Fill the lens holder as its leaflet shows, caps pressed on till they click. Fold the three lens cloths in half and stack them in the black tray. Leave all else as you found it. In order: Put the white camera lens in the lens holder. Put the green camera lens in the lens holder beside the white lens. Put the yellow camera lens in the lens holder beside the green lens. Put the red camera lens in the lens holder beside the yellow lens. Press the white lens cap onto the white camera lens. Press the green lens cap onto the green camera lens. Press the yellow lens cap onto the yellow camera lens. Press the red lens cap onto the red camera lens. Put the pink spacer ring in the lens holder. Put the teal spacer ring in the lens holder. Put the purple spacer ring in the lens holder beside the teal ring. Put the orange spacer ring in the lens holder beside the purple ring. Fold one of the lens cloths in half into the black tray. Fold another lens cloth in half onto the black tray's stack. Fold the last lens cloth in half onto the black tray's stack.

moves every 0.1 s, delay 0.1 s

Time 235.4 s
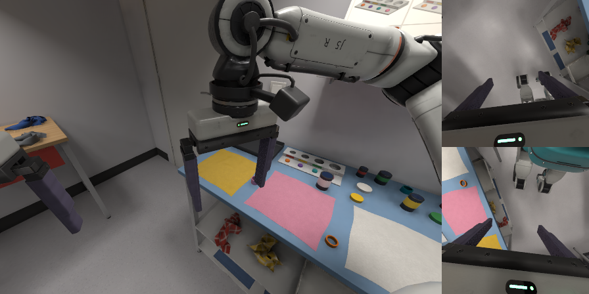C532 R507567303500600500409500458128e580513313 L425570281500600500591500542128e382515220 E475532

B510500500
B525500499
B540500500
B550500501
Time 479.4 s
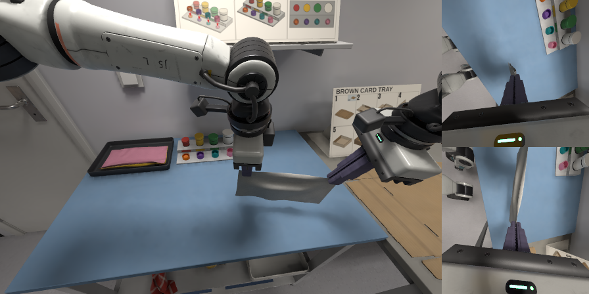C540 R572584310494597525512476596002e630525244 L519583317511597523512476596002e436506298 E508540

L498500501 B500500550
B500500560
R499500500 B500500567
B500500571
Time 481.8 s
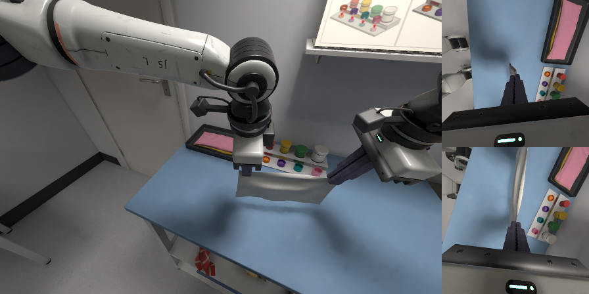C540 R572584310494597525512476596002e631525242 L519583317511597523512476596002e437506299 E508540

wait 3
R498500501 L497500502
R494500503500501500500 L494500505500501500500
R489500505501502500500 L490500509500502500500
R485499508501503500500 L485499512501503500500
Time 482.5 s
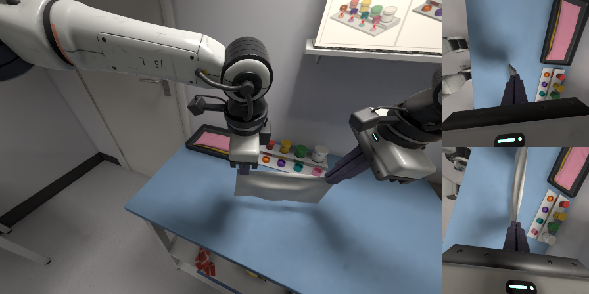C540 R570584311494597525513476596002e630525244 L517583318512597523513476596002e436507299 E508540

R479499510501504500500 L479499517501504500500
R473499513501504499500 L475499521501504500500
R470498515501505499500 L472499524502504500500
R469498515502505500500 L471498525502505500500
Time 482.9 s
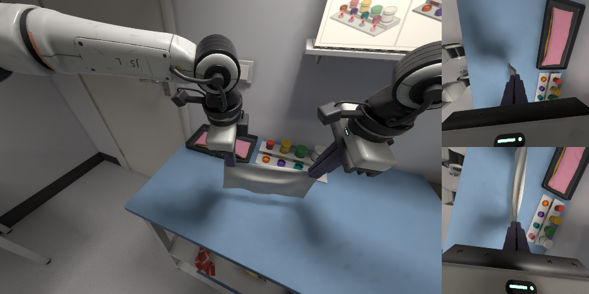C540 R558583317497596527519474595002e622521256 L506583327514596524519474595002e424510298 E508540

R469498515502505500500e476489525 L471498525501506500500
R469499515502505500500e472488525 L471499526501505500500
R468498516502505500500 L471499526502505500500
R469498517502505500500 L471498526502505500500
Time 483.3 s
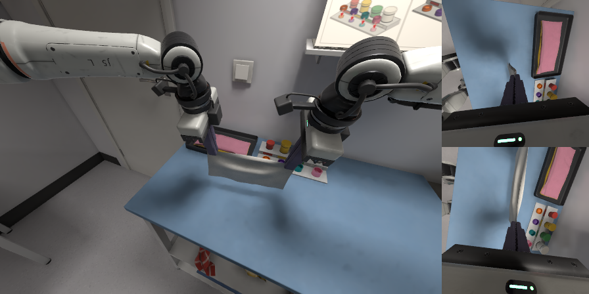C540 R546583323500596529526472592002e614517264 L495582337516596524526472592002e415513297 E508540

R470498518503505499500 L472498527503505500500
R472499520503505499500 L475499528503504499500
R475499523504504499500 L477499530504503499500e487506495
R478499525505503499500 L480499532505503499500e490505496
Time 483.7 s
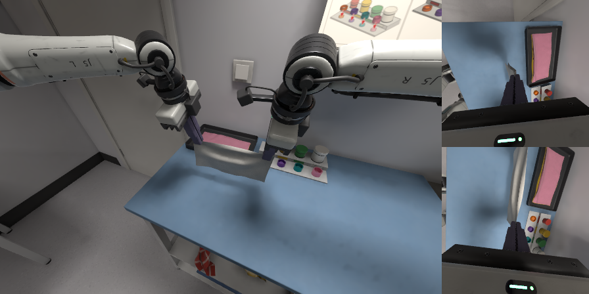C540 R534582331503595532532468589002e600515274 L484582349519595527532468589002e406518295 E508540

R481499527505502499500 L483499532505503499500e493506498
R484499529506502498500 L486499532505502498500e495508500
R488499530506501498500 L488499532506501498500e497507501
R490499529506501498500 L490499531507501498500e498506501
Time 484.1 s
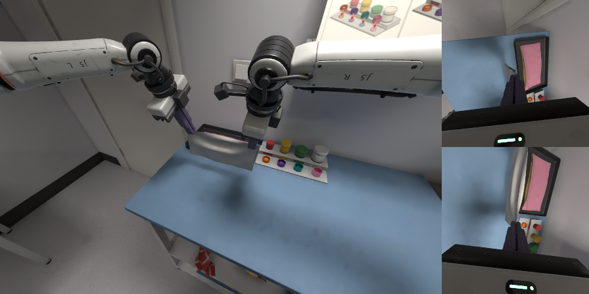C540 R525581345507591540535460585002e586515281 L476581365523591534535460585002e403521294 E508540

R492500530507501498500 L493500532507501497500e500507502
R494500532508501497500 L494500533507501497500
R497501533508500497500 L497500534507500497500
R500501533508500497500 L500500534508500497500
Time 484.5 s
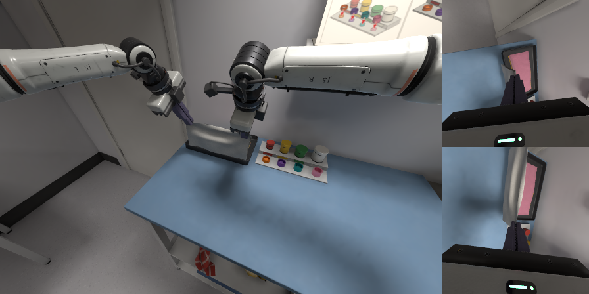C540 R522581357511587548534452581002e579516284 L474581378527587541535452580002e404524295 E508540

R503501533509500497500 L503501534509500497500
R506501532509500496500 L506502533509500497500
R509502531509500496500 L509502531509500496500
R511502530509500497500 L511502531509500496500
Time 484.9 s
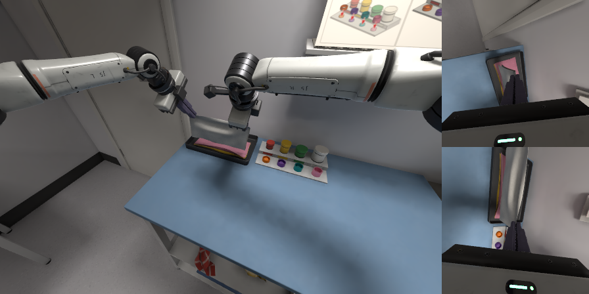C540 R525582373517579559531439573002e572520286 L476582394532579552532439573002e409529299 E508540

R512502530508500497500 L512502530509500497500
R513502530508500497500 L513502529509500497500
R512502528508500497500 L512502528508500496500
R511503526508500497500 L511502527508500497500
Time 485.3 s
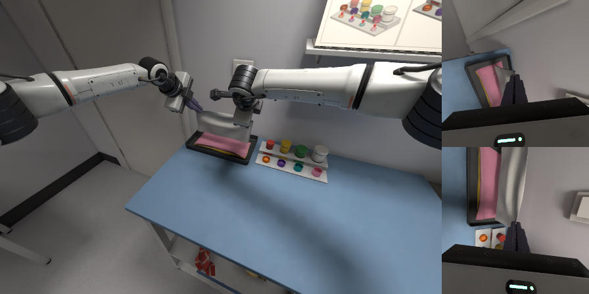C540 R529583384520572567529431566002e570523288 L481583405535572560529430566002e414532302 E508540

R510502523507500497500 L510502523507500497500
R509501519506500497500 L509501520506500497500
R507501515505499498500 L507501516505500498500
R505501512504499499500 L505501512504499499500
